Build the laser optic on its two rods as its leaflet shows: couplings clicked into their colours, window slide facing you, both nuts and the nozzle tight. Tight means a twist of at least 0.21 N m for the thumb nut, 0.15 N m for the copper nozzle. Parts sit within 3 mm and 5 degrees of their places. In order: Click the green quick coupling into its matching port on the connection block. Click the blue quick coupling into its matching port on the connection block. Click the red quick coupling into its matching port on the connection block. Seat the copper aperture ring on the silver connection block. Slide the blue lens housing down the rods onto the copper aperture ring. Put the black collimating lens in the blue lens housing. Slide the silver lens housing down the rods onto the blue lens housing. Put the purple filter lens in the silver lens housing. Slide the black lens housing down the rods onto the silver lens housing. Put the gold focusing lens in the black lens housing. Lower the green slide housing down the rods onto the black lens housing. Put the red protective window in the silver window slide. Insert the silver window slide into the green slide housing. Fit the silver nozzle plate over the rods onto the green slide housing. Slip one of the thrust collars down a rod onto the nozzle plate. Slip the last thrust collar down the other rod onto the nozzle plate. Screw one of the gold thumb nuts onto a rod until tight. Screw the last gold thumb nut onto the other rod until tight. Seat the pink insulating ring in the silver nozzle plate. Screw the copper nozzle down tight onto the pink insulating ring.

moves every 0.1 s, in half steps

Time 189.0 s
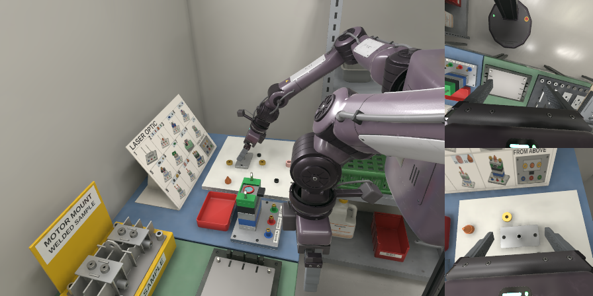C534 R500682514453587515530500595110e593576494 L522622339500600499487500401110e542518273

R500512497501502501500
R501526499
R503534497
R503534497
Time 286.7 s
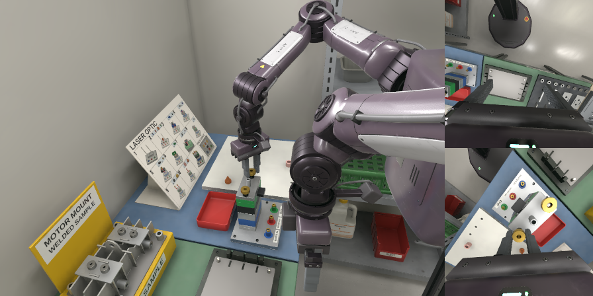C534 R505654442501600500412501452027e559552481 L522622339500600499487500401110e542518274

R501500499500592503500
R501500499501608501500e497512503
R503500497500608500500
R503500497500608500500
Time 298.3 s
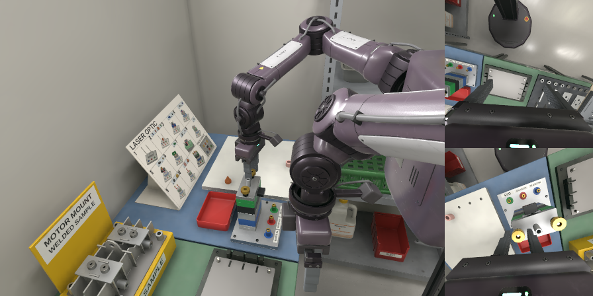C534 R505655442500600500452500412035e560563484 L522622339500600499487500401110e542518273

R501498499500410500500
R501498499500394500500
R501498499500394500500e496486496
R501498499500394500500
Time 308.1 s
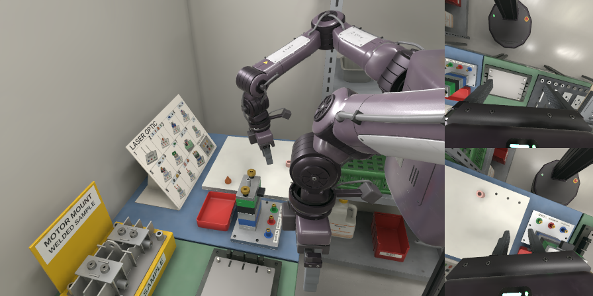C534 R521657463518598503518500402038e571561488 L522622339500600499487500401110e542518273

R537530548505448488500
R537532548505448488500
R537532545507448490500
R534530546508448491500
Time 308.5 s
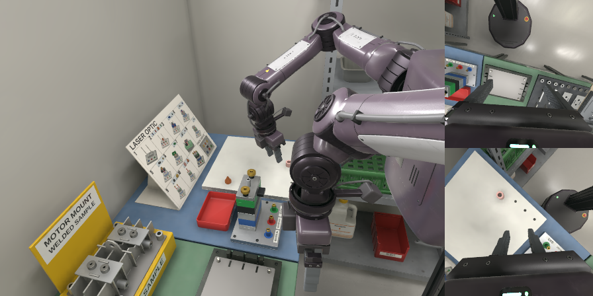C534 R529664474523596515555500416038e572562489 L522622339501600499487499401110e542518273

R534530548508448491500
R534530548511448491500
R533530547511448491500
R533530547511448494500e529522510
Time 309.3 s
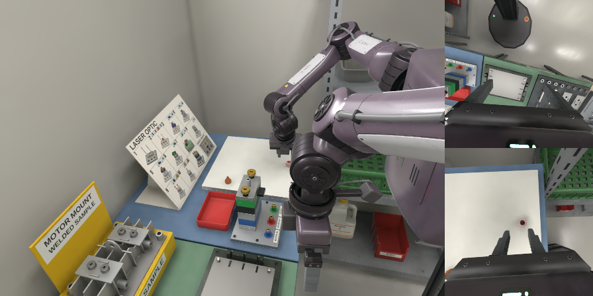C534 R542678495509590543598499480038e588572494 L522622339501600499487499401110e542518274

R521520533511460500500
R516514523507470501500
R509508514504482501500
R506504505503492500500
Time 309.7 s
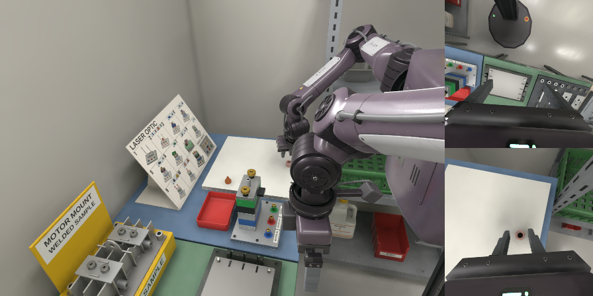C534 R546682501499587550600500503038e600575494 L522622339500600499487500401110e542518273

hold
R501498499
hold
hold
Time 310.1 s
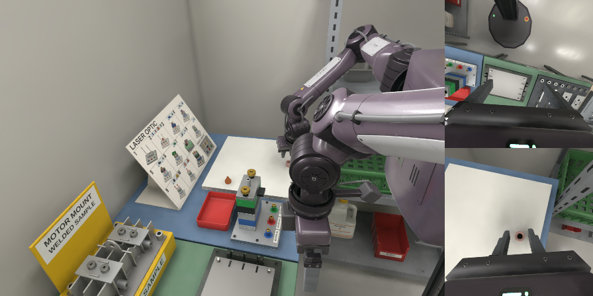C534 R546682502498587550600500504038e601575494 L521622339501600499487500401110e542518274

hold
R501508499
R503520500
R503528500500498500500
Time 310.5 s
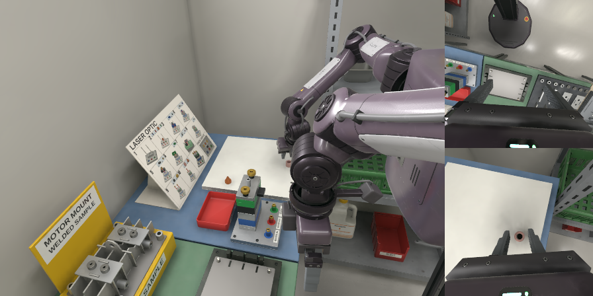C534 R546684502498587550600500504038e599575494 L522622339500600499487499401110e542518274

R501530499e484506499
R503526497e484510499
R503518497
R500508497
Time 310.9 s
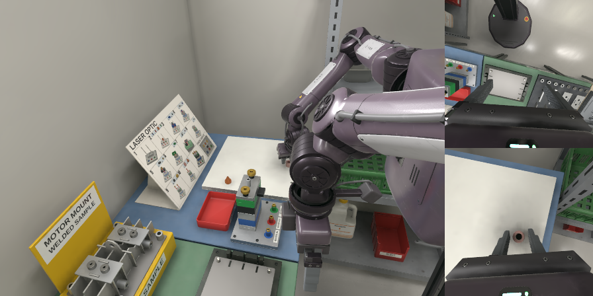C534 R546691502498587550600500505038e596577494 L522622339500600499487499401110e542518274

hold
hold
R501496499500500500462
hold
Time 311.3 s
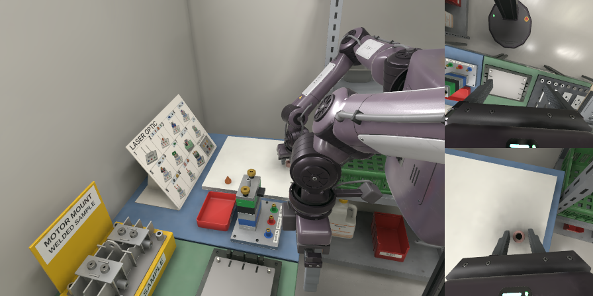C534 R546691502498587550600500505038e596577494 L522622339500600499487500401110e542518274

hold
hold
hold
hold
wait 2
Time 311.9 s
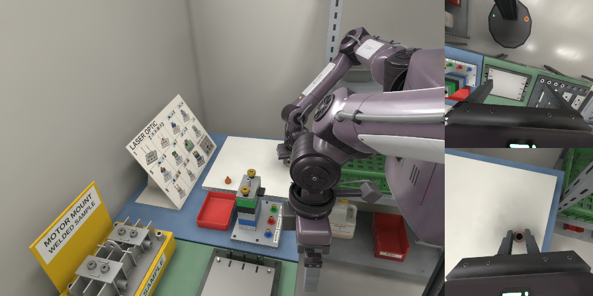C534 R546691502498587550600500505025e596577494 L522622339500600499487499401110e542518274

R501482499
R501462499
R500448494
R497442489501496501500
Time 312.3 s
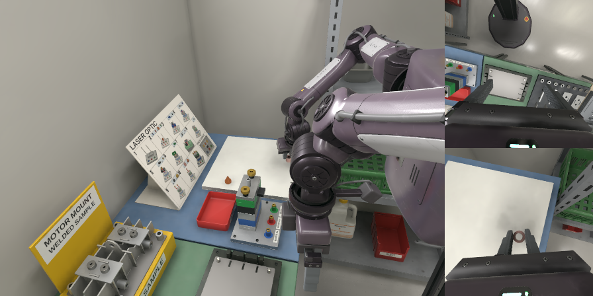C534 R546683501497587550600500505025e600576494 L522622339501600499487499401110e542518274

R489446479500488500500
R479454467500482500500
R467460453500478500500
R460460443500472500500
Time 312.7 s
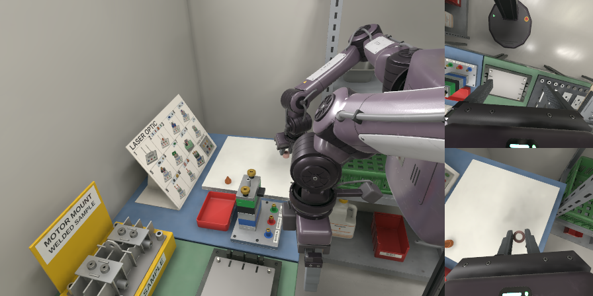C534 R541674495491587549599500517025e603575494 L522622339500600499487499401110e542518274

R457458435500466500500
R457458432500464500500
R455456431501466501500
R455456431501466501500
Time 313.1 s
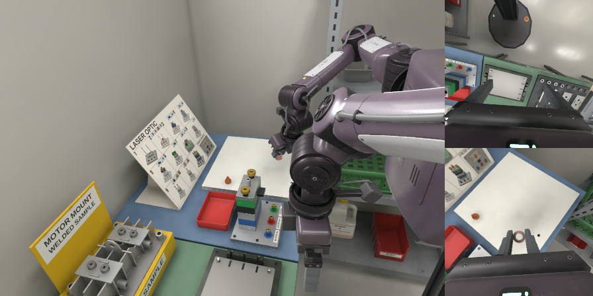C534 R530664479477586545589501545025e598575494 L522622339500600499487499401110e542518274

R454456429500464500500
R455456428500464500500
R455456428500464500500
R457456429500464500500e449484493
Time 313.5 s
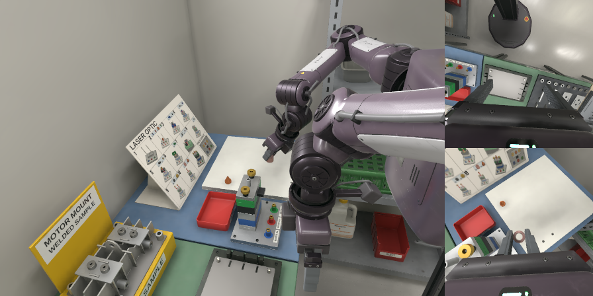C534 R520654464466587537573500568025e588574493 L522622339500600499487499401110e542518274

R457456429500466500500
R455456428500466500500
R456458426500464500500e447474486
R456460426500464500500e446458482
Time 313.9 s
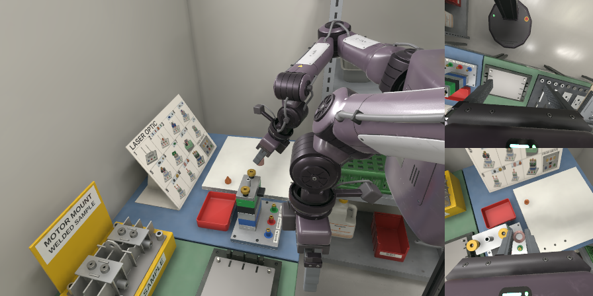C534 R510645448457587527553500585025e576569491 L522622339500600499487499401110e542518274

R459470429500466500500e451464482
R461482433500470500500e454482482
R468494443499476501500e461490483
R477504457499482501500
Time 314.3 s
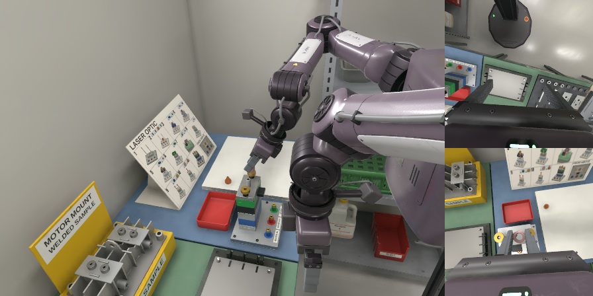C534 R501643435453587517534500594025e566563487 L522622339501600499487499401110e542518274

R486514474500488500500
R494520489500494500500
R501514496
hold
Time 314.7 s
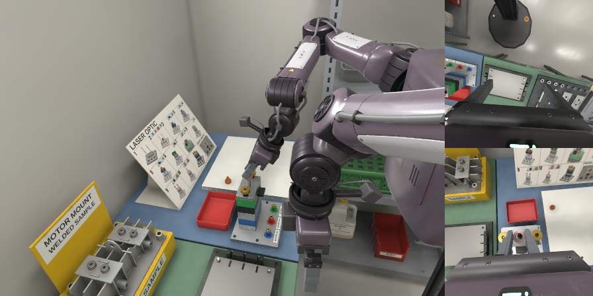C534 R500646433452587515530500595025e563564486 L522622339501600499487500401110e542518274

hold
R501498499
R501500499
R500504500
R500506500
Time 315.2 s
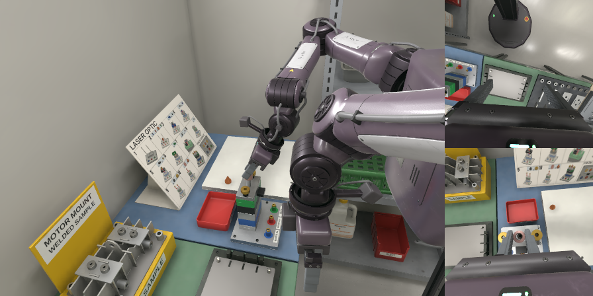C534 R500646433452587515530500595025e563565486 L522622339500600499487500401110e542518274

R500508500
R501512499
R501518499
R501524499
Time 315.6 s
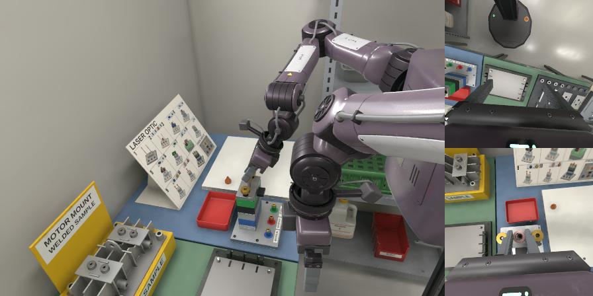C534 R499649433452587515530500595025e563566486 L522622339500600499487500401110e542518274

R501524499
R504522498
R504512498
hold
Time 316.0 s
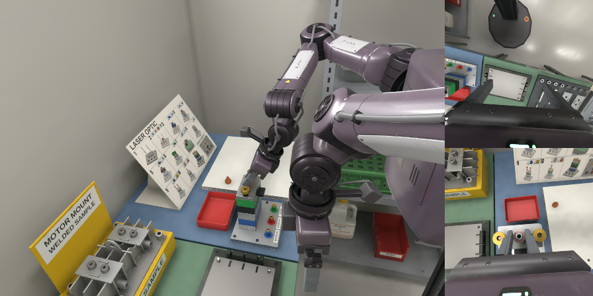C534 R500654433452587515530500595025e562568486 L522622339501600499487500401110e542518274

R501498499
hold
R501498499500500500510
R501498499500500500506
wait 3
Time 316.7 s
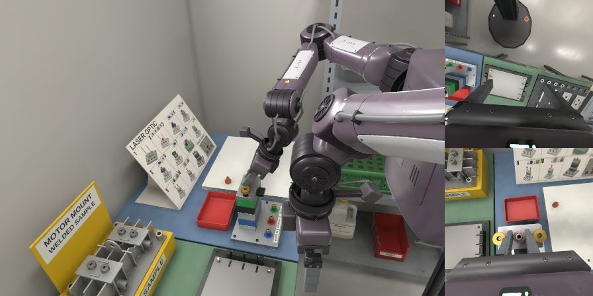C534 R499654433452587515530500595031e562568486 L522622339501600499487500401110e542518274

hold
hold
hold
R501482499
R500464500
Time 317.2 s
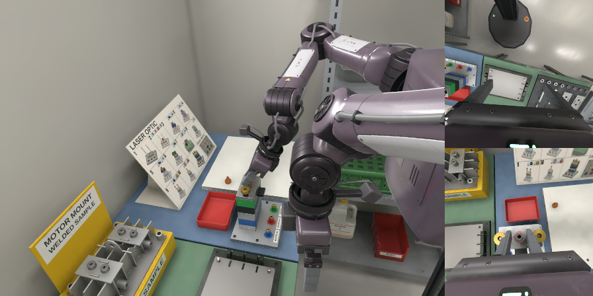C534 R499652433452587515530500595031e562567486 L522622339501600499487500401110e542518274

R499460510500498497500
R495464523498496493507
R487480540497496489500
R481496556495494487500
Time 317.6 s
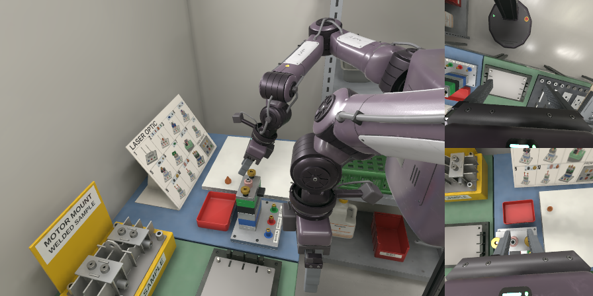C534 R497646439457590512527500596038e568566488 L522622339500600500487500401110e542518274

R477518572495490482500
R474536580495488476500e514502505
R474552580493486475500
R476560576495486476500
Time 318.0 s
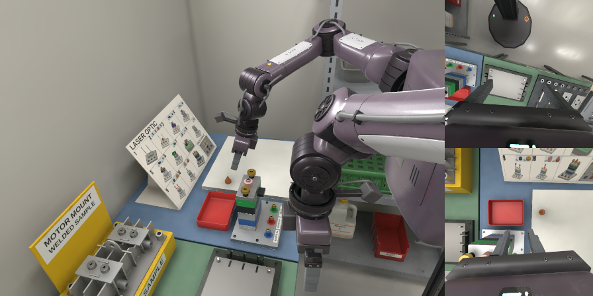C534 R491655457473596504518500598038e572567490 L522622339500600499487499401110e542518274

R478564573496488477500
R478566573498488476500
R480564571498488476500
R478564570499488477500
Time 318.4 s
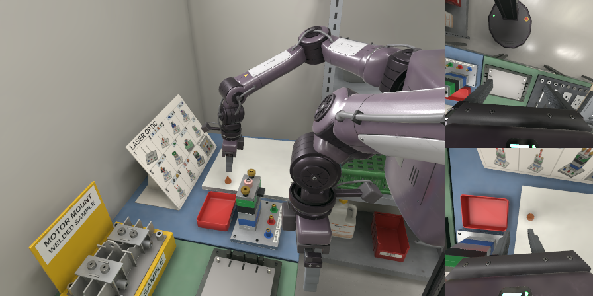C534 R486670473491600500509501600038e561570485 L522622339500600499487499401110e542518273

R482562557499490483500
R489558541501494487500
R495544523501498493500
R500530508
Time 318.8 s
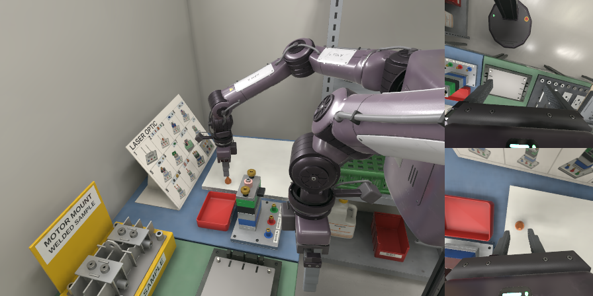C534 R483682481500600499505501600038e549576478 L521622339500600499487499401110e542518273

R504514501
hold
hold
R500498497
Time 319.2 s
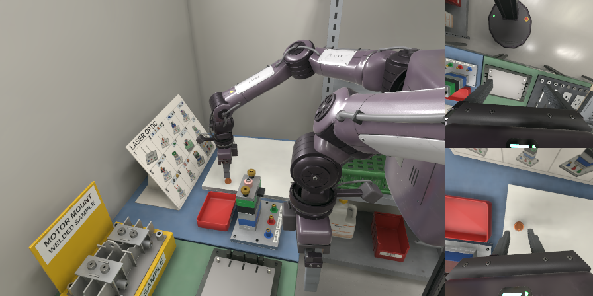C534 R484684482500600500505500600038e549577477 L522622339500600499487500401110e542518273

R500500497
R503510497
R503520497500498500500
R503530497
